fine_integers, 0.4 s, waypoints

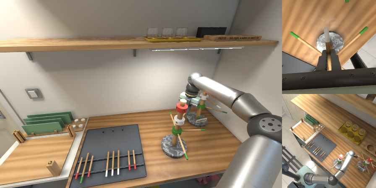R 544 -233 252, -5 7 -100, -78 -63 0, 9. Base. Head -9 30. Camera 23 136 724, 85 -13 -51, -15 -99 0
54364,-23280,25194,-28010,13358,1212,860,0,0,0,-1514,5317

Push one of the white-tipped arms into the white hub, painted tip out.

54408,-23573,25214,-27794,13802,1169,0,-6,-11,0,-1506,5322
